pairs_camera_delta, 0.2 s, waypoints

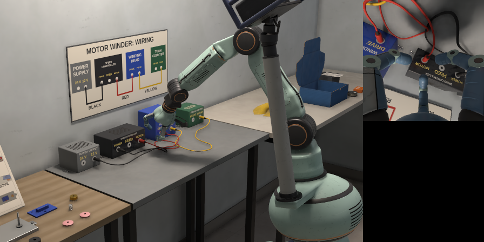R -108 50 2230, -37 67 64, -71 24 -66, 45, tips 0 -31 132, 27 15 132, -26 15 133. Base. Camera 1616, 0 -95 -31

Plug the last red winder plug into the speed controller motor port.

position x=+39 y=-31 z=+3 rotation rx=+0.0 ry=+2.9 rz=+0.9 grip=+1 thumb thumb_x=+0 thumb_y=+0 thumb_z=+0 index index_x=+0 index_y=+0 index_z=+0 middle middle_x=+0 middle_y=+0 middle_z=+0 | base forward=+0 left=+0 turn_left=+0.0
